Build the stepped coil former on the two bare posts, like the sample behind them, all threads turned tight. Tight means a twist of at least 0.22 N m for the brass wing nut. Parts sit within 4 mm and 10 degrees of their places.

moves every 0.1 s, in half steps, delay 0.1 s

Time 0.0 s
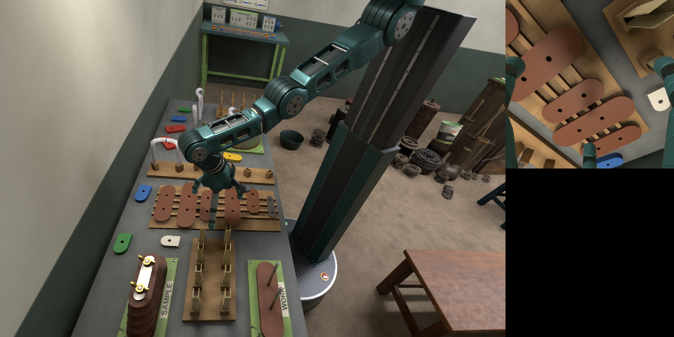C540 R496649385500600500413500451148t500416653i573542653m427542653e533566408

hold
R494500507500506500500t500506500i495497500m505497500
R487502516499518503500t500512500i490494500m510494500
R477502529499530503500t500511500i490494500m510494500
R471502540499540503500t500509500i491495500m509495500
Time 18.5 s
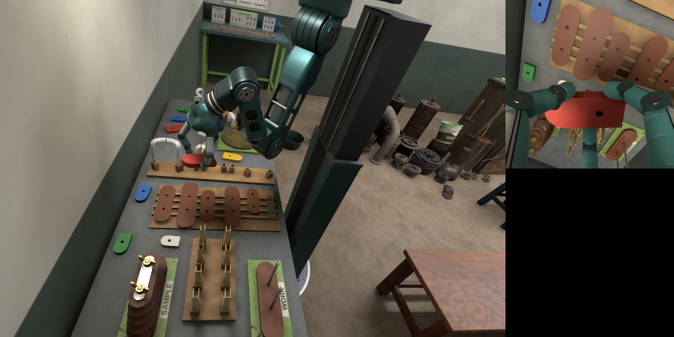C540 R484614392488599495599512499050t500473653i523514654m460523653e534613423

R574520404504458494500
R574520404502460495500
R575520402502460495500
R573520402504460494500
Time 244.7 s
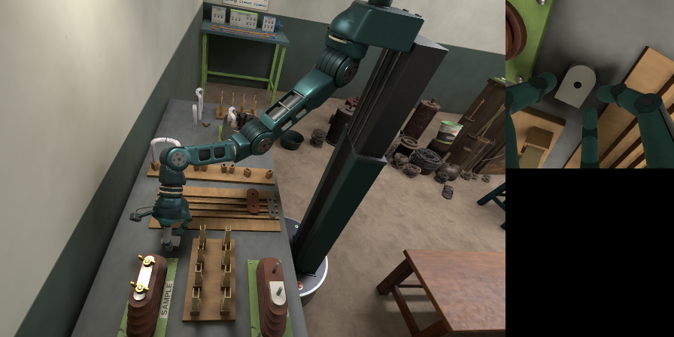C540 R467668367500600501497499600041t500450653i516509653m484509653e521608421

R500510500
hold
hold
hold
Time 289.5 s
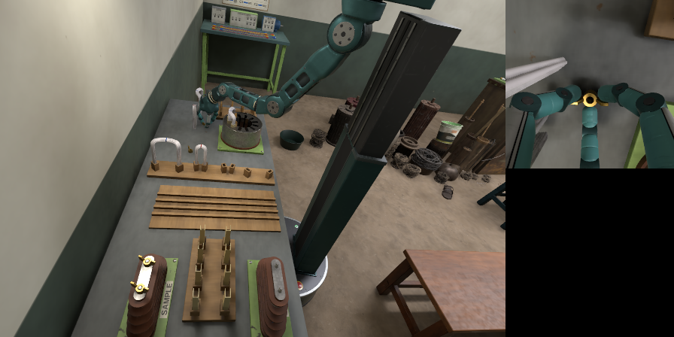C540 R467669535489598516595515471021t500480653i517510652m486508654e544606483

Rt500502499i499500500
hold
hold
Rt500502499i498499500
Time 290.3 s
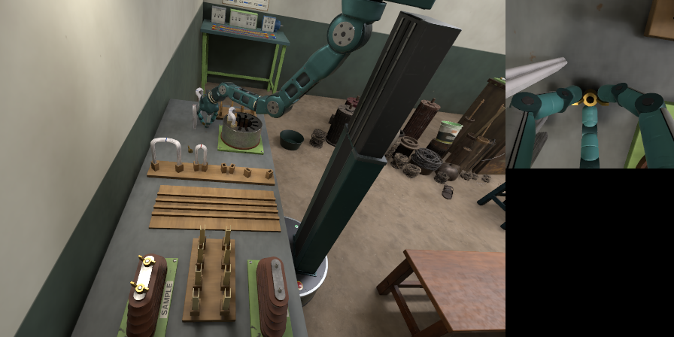C540 R467669535489598516595515471019t500481652i517510653m487508654e544606483

R500438500
R500404500
R501384497
R504380488500498500500
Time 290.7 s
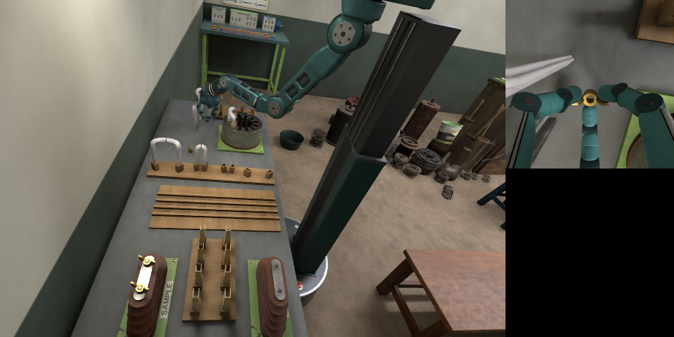C540 R467654535489598516594516471019t500481652i517510653m487508654e544606482

R510392470499494498500
R521424434499486496500
R531454399500478496500
R539478381500474494500
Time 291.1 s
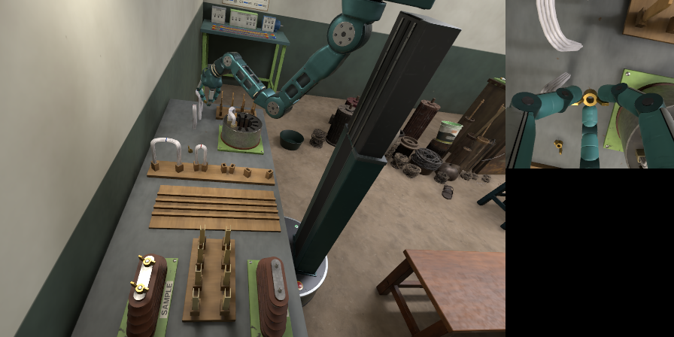C540 R471634525489598515596515478019t500481652i517510653m487508654e546608478

R539490377497470493500
R539496377497466493500
R539498377497464493500
R539498377497462493500
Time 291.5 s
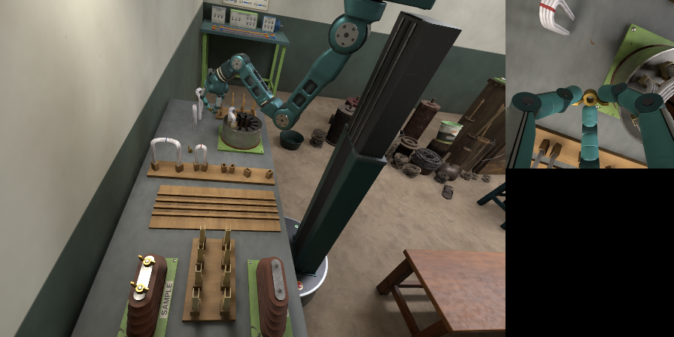C540 R479632499489599513599511500019t500481652i517510653m487508654e555613468

R539498377497460493500
R539498377498458494500
R539498377498456494500
R541498374495454493500
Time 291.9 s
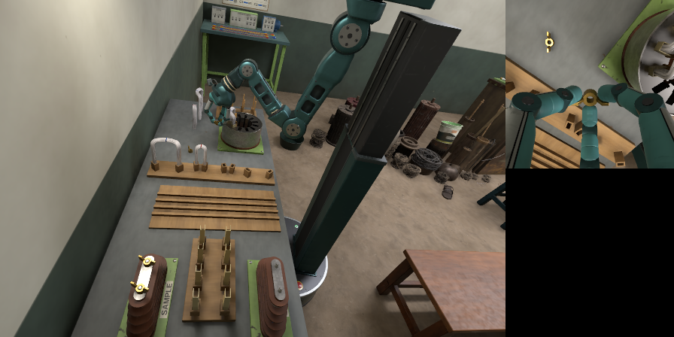C540 R488631473490599509596506529019t500481652i517510653m487508654e563615461

R541498376495454493500
R539498377495452493500
R539498377496452495500
R541498374496450495500
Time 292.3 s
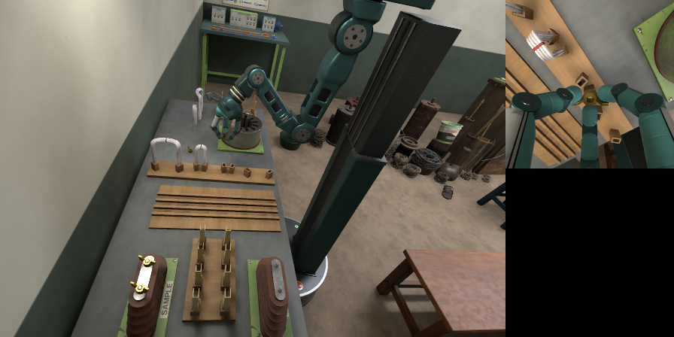C540 R497630447492600505581503559019t500481652i517510653m487508654e567616457

R541498374494450496500
R539498377494450496500
R539498377495450498500
R539498377495450498500
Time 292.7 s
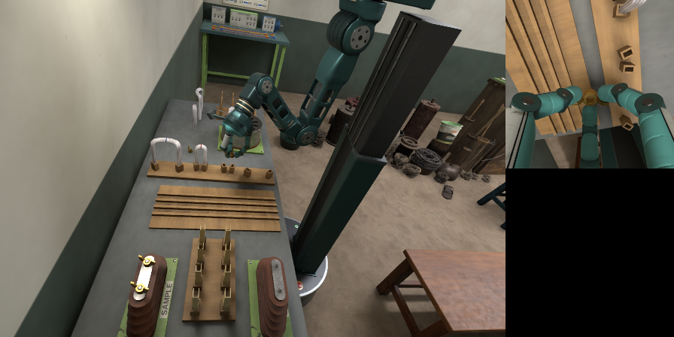C540 R506630421494600500554503584019t500481652i517510653m487508654e566616453

R539496375493450498500
R539498375493452498500
R541498374493452498500
R541496376494454500500
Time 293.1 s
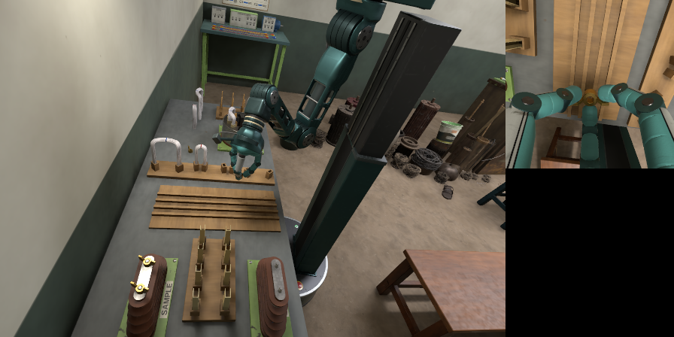C540 R515629395495600495522506597019t500481652i517510653m487508654e561614445

R541496374494454500500
R541498374494456500500
R541496374494458502500
R541496376494460502500
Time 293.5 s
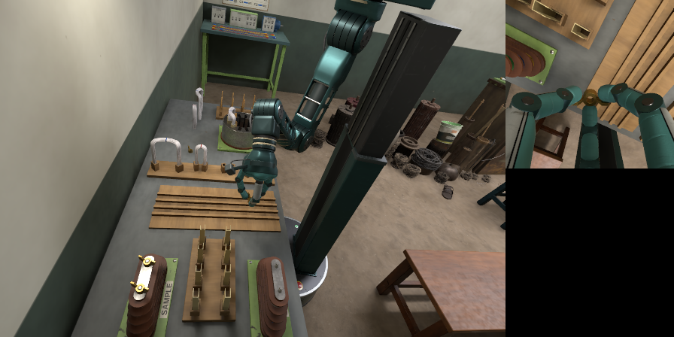C540 R523629369497600491489508599019t500481652i517510653m487508654e557610432

R541496374494462502500
R539498375494464502500
R541500374494466502500
R541506376494470500500
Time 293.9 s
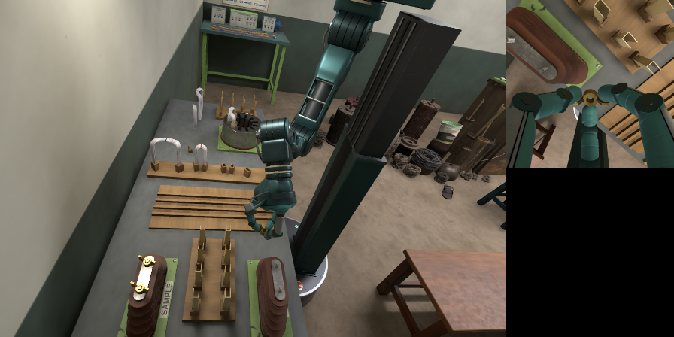C540 R532628343498599488463510592019t500481652i517510653m487508654e555602416

R539512381494474502500
R532518408494480502500
R521520438496488501500
R511514468496494500500
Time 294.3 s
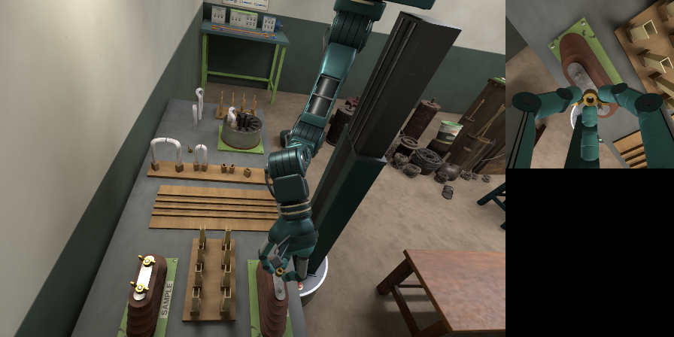C540 R540631321499599486447511584019t500481652i517510653m487508654e555592403

hold
hold
hold
R500506500503500501500
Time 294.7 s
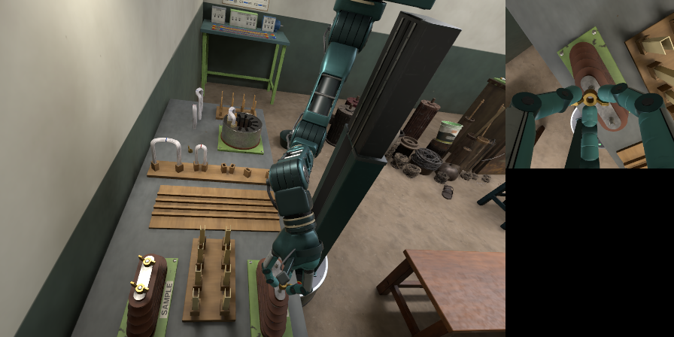C540 R541632319499599484446513583019t500481652i517510653m487508654e555592402

R499512498505502502500
R499512498
R500510500
R501510502
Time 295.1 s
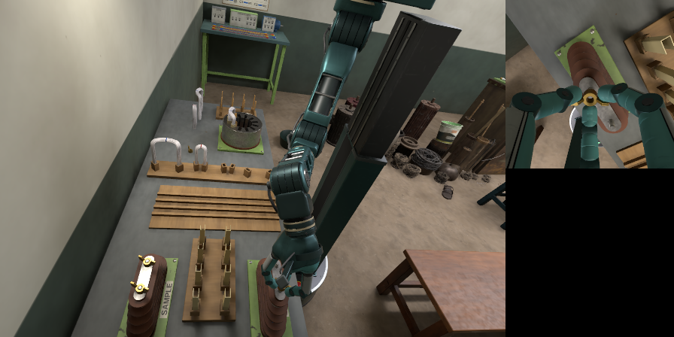C540 R540634318498599486447510584019t500481652i517510653m487508654e556591402

R501508502
hold
hold
hold
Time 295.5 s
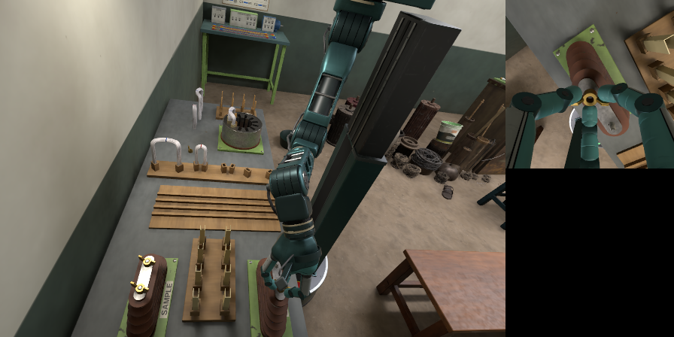C540 R541636319498599486447511584019t500481652i517510653m487508654e556592402

R500504500
R498506501
R498506501
R500506500
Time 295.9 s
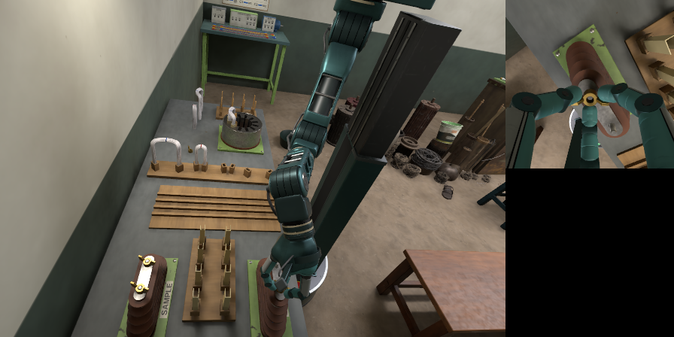C540 R540637319498599486447511584019t500481652i517510653m487508654e556592402

R501504502
hold
hold
Rt500496499i503502499m498501500
Rt500497499m497502500
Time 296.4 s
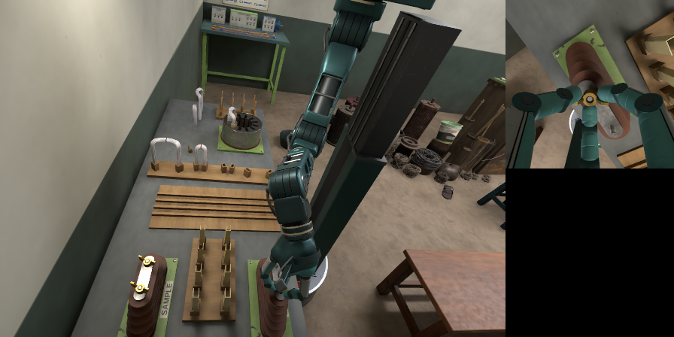C540 R540637319498599486447511584020t500480652i517510653m487508654e556592402

Rt500497499
Rt500495500i504503501
Rt500494500m500500501
Rt500495501m501499500
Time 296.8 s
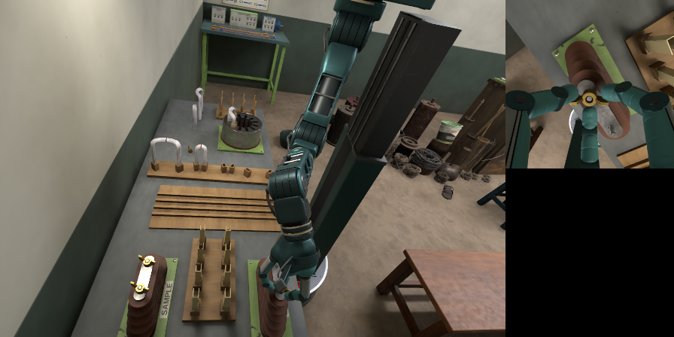C540 R540637319498599486447510584029t500474651i522513653m484509654e556592402

Rt500500501m501500499
Ri499500500m498501499
hold
Rt500501500
Rm499500499
hold
R500496500
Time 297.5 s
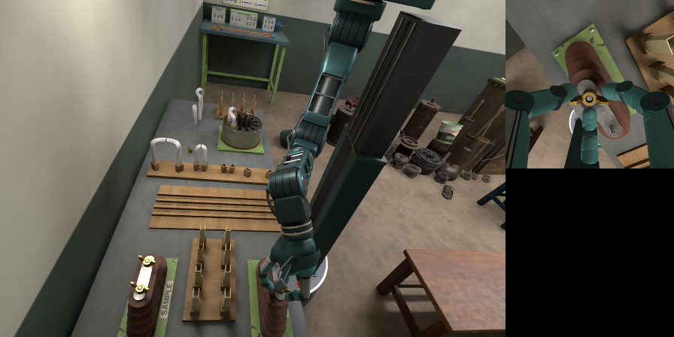C540 R541637319498599486447511584030t500474652i522513653m483510653e556592402

R500476500
R500460500
R500468500i500500499
hold
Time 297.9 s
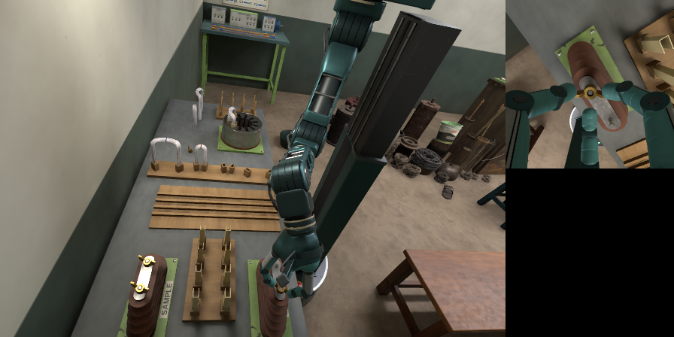C540 R541631319498599486447511584030t500474652i522512653m483510653e556591402

hold
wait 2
Ri501501500
Rt500492503i508505503m492505503
Rt500477505i521512504m475514505
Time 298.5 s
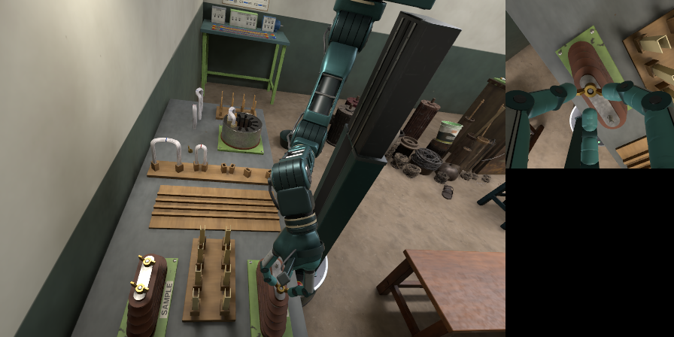C540 R541631319498599486447511584031t500474652i522513652m483510653e556591401

Rt500456503i538522503m464521504
Rt500456499i536521500m456525498
Rt500467496i528516497m472516497
Rt500483496i518510496m479512495
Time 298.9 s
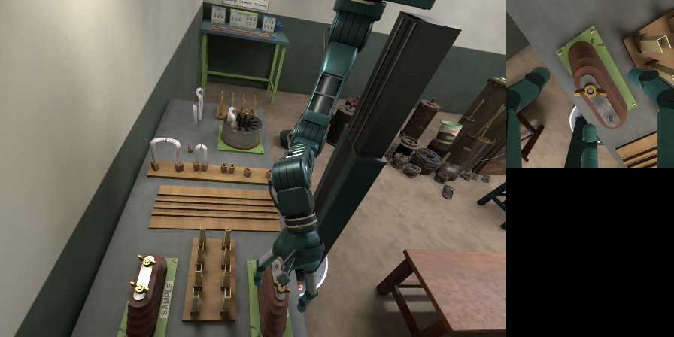C540 R541631319498599486447511584123t500427656i560535656m442534657e556591401

Rt500495498
Rt500497499i505503498
hold
hold
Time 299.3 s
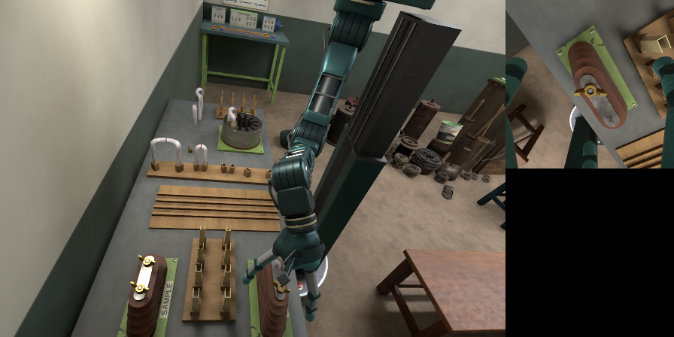C540 R541631319498599486447511584148t500417653i573542653m428542653e556591402

R488488524500504500500t500511500i495497500m504498500
R473478552501508497500t500513500i490494500m509495500
R457480582501512497500t500511499i490494499m509495499
R448486602501516497500t500506499i491495499m508495499
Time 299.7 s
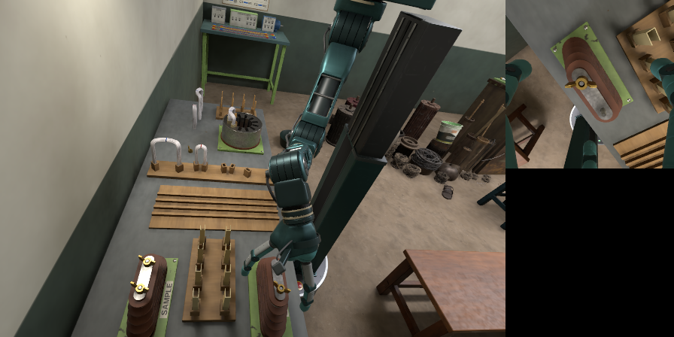C540 R537629326498599487450511586133t500427653i565538653m434538653e554596408

R443492613501520497500t500505500i491495500m509495500
R443496613503522497500t500504500i489494500m510494500
R443498613505524496500t500505500i489494500m510494500
R443498611505526496500t500507500i490494500m509495500
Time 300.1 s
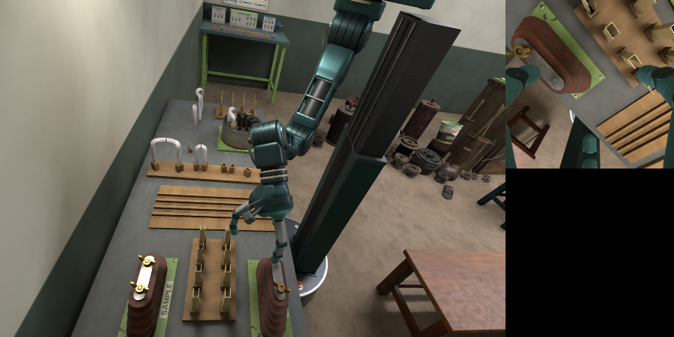C540 R525627350498599487464511593111t500433653i553531653m446531653e552604423

R441498612503528497500t500508500i490494500m510494500
R442498613503528497500t500508500i490494500m510494500
R442498613505530496500t500508500i490494496m510494499
R442500613505532496500t500508500i490494491m510494493
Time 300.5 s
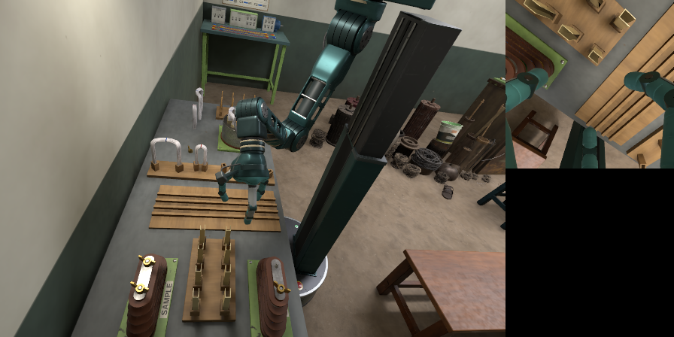C540 R512626374499599489484511598086t500443653i541524652m457525653e550609435

R443500613503532497500t500508500i490494487m510494488
R443498611504532499500t500510498i490494488m511494486
R441498612506532498500t500512492i491495492m510494490
R443498611506534498500t500512489i497498497m505497495
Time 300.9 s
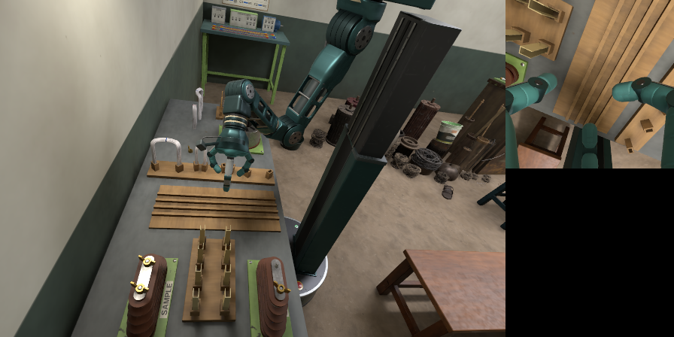C540 R499626398499600491508509599057t500454651i528516638m471517639e548610445

R443498611506534498500t500512487i497498499
R442498613504534499500t500511491i498499500m503499500
R442498613504532499500t500508497i499500500m501500500
R443498611504532499500t500497504i496498498m504498498
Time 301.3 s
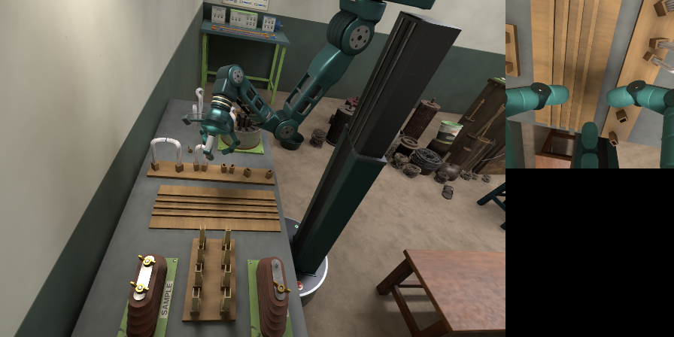C540 R487626422499600494533506594040t500470637i524514637m476514637e544609453

R443498611504532499500t500494503i499499500m501499500
R441500612504532499500t500500497
R441502612504530499500t500504496
R443508611504528499500t500505497
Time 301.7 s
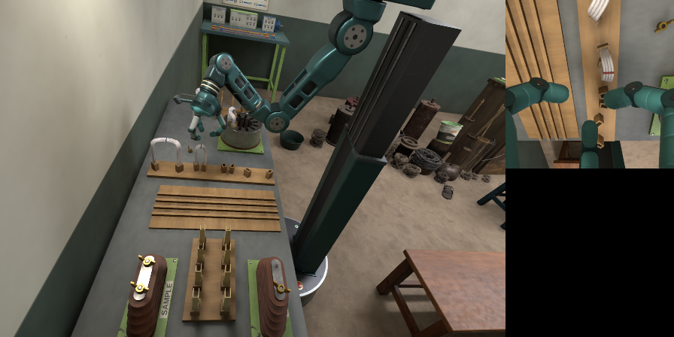C540 R474626446500600496554504584039t500469638i522513636m477513636e537606462

R447524605504528500500t500504499
R450546597504526500500
R458574583504524500500
R466596565504522500500
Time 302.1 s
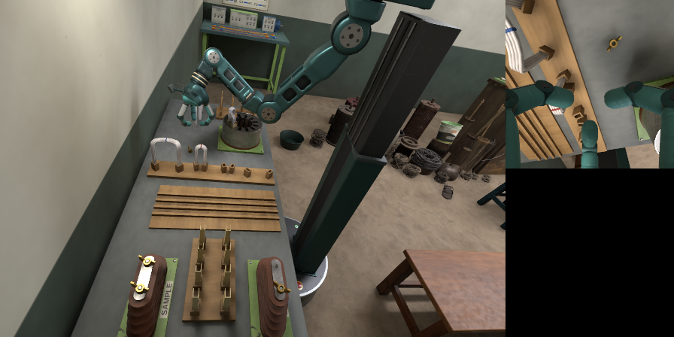C540 R463633468500600498570502572036t500473636i522513636m477513637e534603469

R476612544504520500500
R486614525503518501500
R494596511503514503500
R499568503503508503500
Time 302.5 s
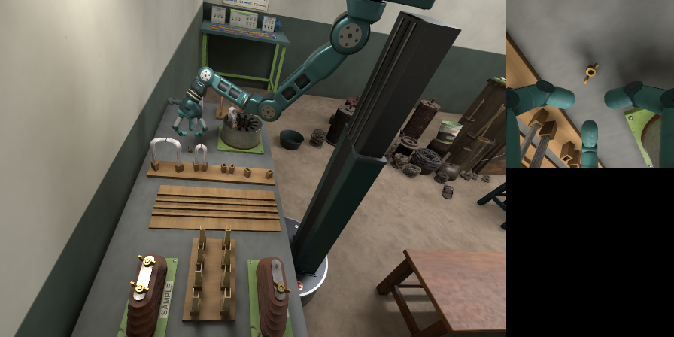C540 R459656477501600499580500561036t500474636i523513636m477513637e536604470

R501536497501504502500
R501512497
hold
R500500500
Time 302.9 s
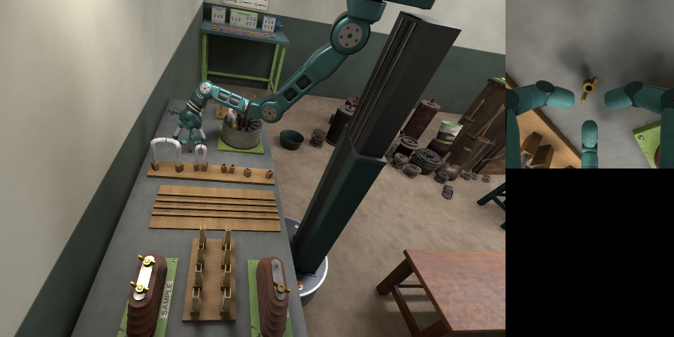C540 R458662477500600500581500558036t500474636i522513636m477513637e536605470

R500504500
R499528498
R499552498
R499552498
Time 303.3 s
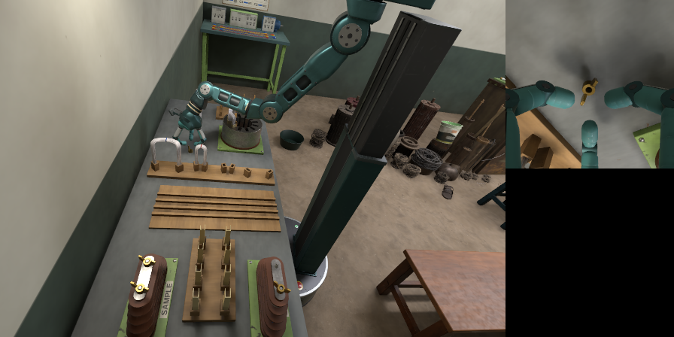C540 R458666477500600500581500558036t500474636i522513636m477513637e536605470

R500536500
R500524500
R500518500
R500510500
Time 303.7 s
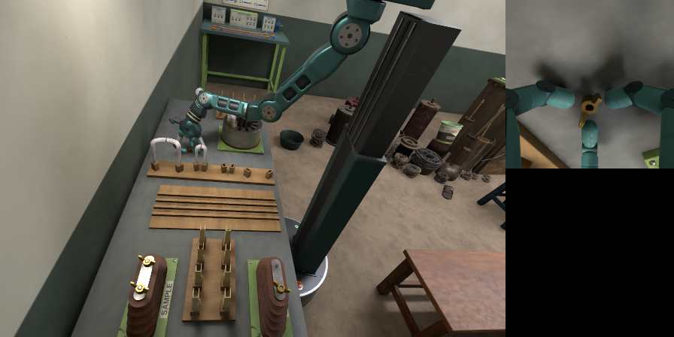C540 R458674477500600500581500558036t500474636i522513636m477513637e535604470

hold
hold
Rt500502500i498499500m503499500
Rt500504500i496498500m504497500
Rt500504500i496498500
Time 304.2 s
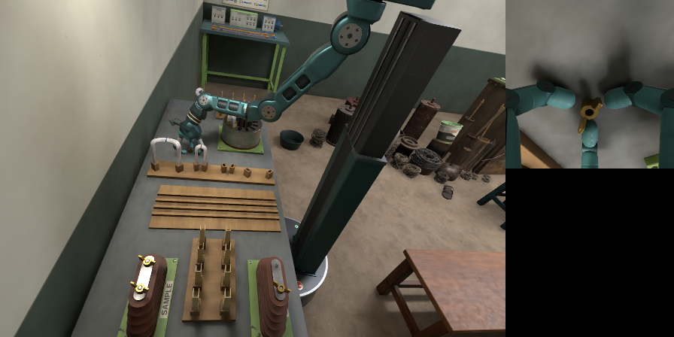C540 R458675477500600500581500558032t500475636i521512636m479512637e535604470

Rt500504500i496497500m504497500
Rt500503500i496497500m504497500
Rt500503500i496497500m504497500
Rt500503500i496497500m504497500
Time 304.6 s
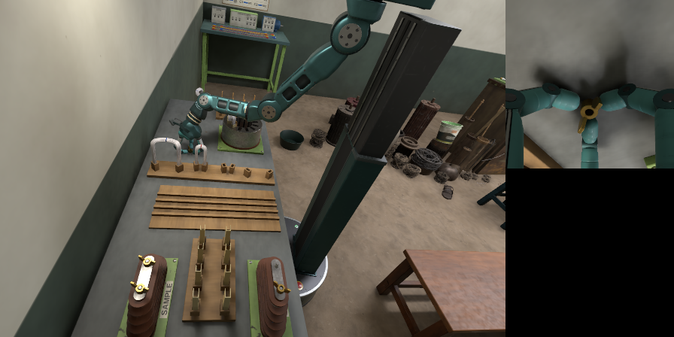C540 R458675477500600500581500558021t500480636i516509637m484509637e535604470

Rt500504500i496497500m505497500
Rt500504500i496497500m505497500
Rt500499500i495497500m505497500
Rt500501499i498499498m502499498
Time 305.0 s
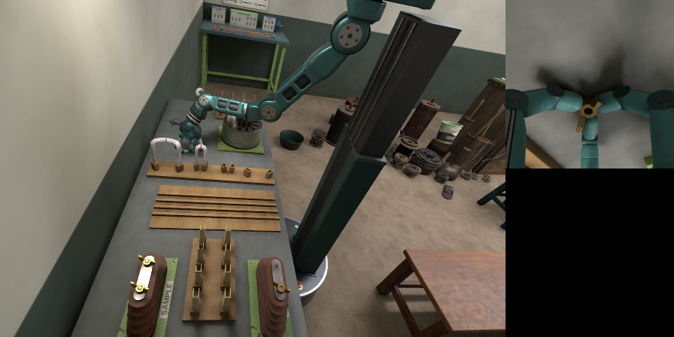C540 R458675477500600500581500558015t500482637i513507637m488507638e535604470

Rt500503497i496498496m504498496
Rt500506496i494496494m506496494
hold
hold
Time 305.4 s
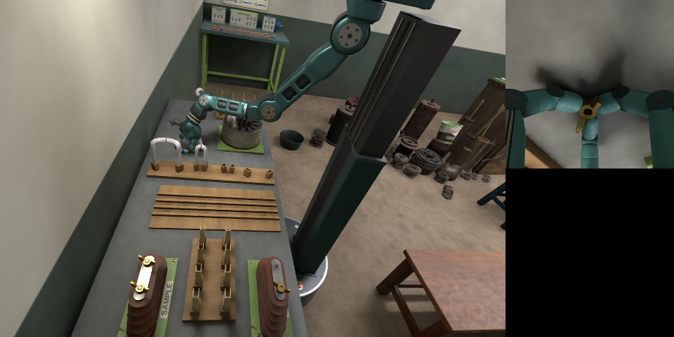C540 R458675477500600500581500558013t500483636i512507636m488507636e535604470

hold
R500472500500498500500t500504498
R499440498500494500500
R502408495500488500500
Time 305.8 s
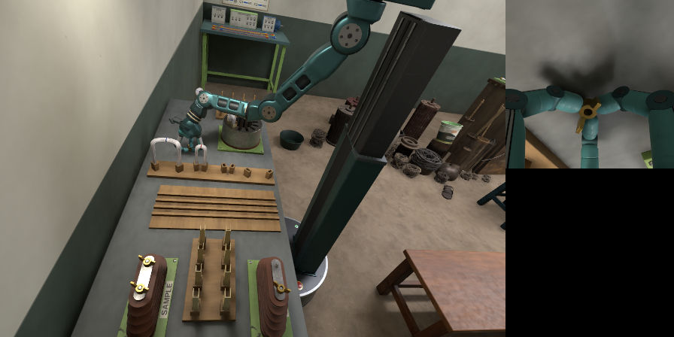C540 R458669477500600500580500560013t500483636i512507636m488507636e536605470

R506388489500482500500
R511380479500476500500
R517382467499474498500
R526392451499470498500
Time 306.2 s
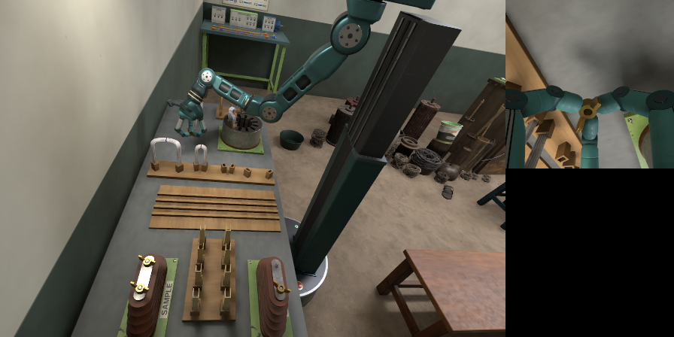C540 R461644473499600500570501572013t500483636i512507636m488507636e535604469

R536404434499468498500
R548430414501466497500
R555456399499464498500
R559480393499462498500
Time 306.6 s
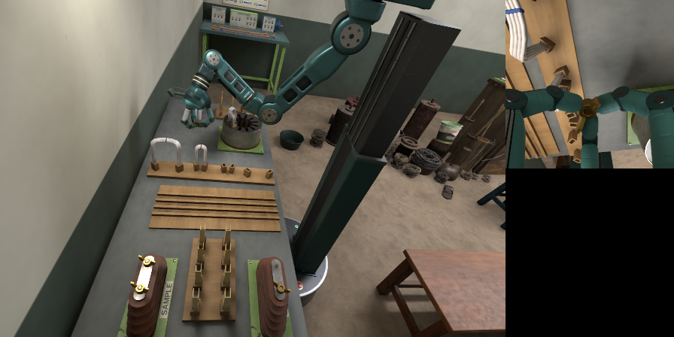C540 R470629456499600500550500587013t500483636i512507636m488507636e536605464

R560494390499462498500
R560504390499460498500
R560506390499460498500
R560504390499458498500
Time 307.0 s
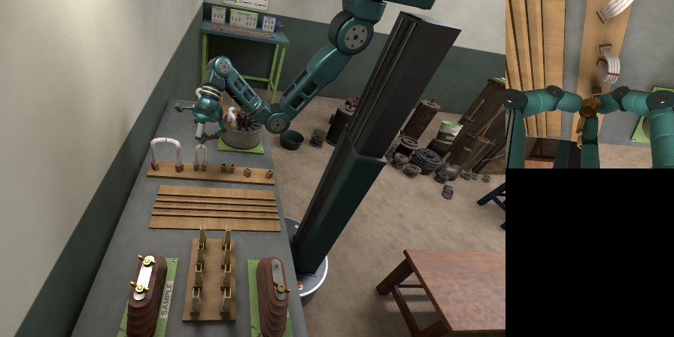C540 R483629433499600501523500597013t500483636i512507636m488507636e542608455

R560504390497458499500
R558504391497458499500
R560506390499460498500
R560504390499460498500
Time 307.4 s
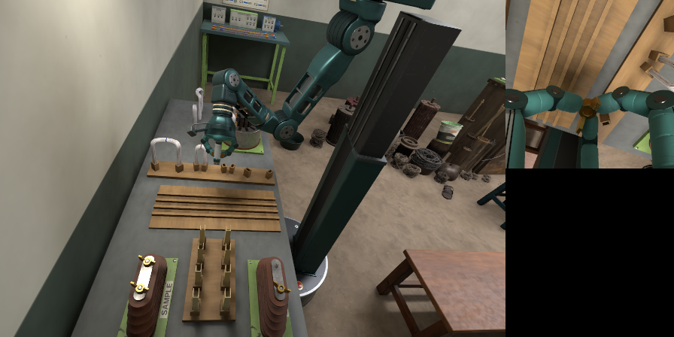C540 R496630410500600501492499600013t500483636i512507636m488507636e546609446

R561504392497460499500i495496496m505496496
R561504392497460499500
R559504393497462499500i495496497m505496497
R556504392497462499500i495496497m505496497
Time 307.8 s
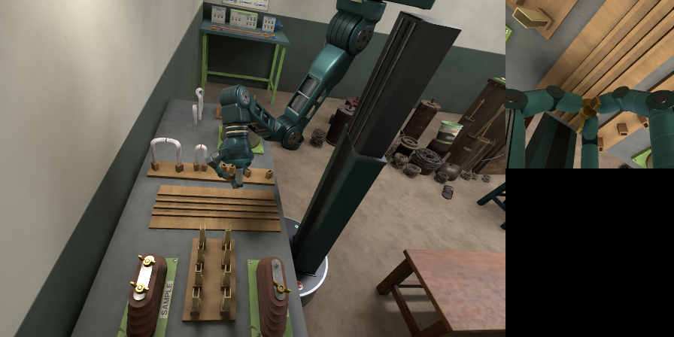C540 R509631386500600500463500593013t500483636i512507636m488507636e548608436

R559504393497464499500i495496497m505496497
R559504393498466501500i495496496m505495496
R559504393500468500500i495495496m505495496
R559504393499470498500i495495496m505495496
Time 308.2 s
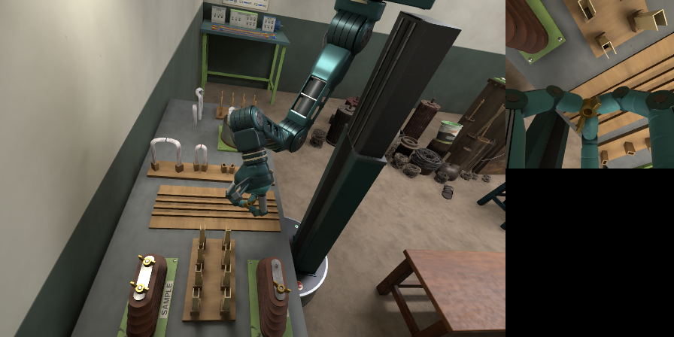C540 R522632363500600501440500580013t500483636i512507636m488507636e549603423

R558506391497472499500i495495496m505495496
R559512393497474499500i495495496m505495496
R555516399498476501500i495495496m505495496
R542522421498484501500i495495496m505495496
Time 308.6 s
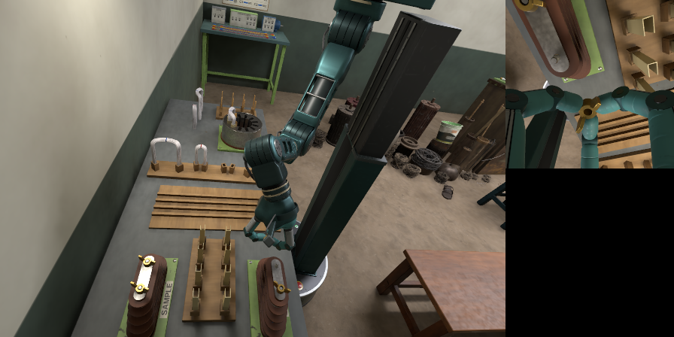C540 R535634340500600501426500567013t500483636i512507636m488507636e551595408

R527524448497490499500i495495496m505495496
R512516476i495495496m505495496
Ri495495496m505495496
R499500503498500501500i495495496m505495496
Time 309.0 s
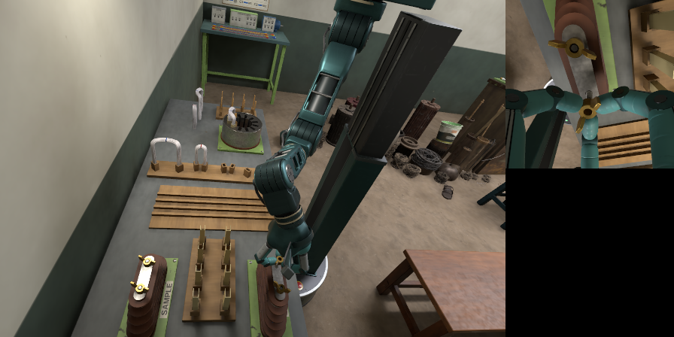C540 R539638333501600500423501563013t500483636i512507636m488507636e552592404

Ri495495496m505495496
Ri495495496m505495496
R497504499500502500500i495495496m505495496
R497510499i495495496m505495496
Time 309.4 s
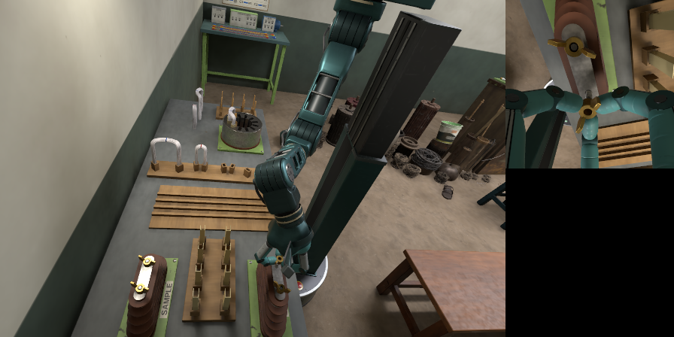C540 R539638333500600500423501564013t500483636i512507636m488507636e552592404

R498512501500502500500i495495496m505495496
R499512503i495495496m505495496
R501510502i495495496m505495496
R500508500i495495496m505495496
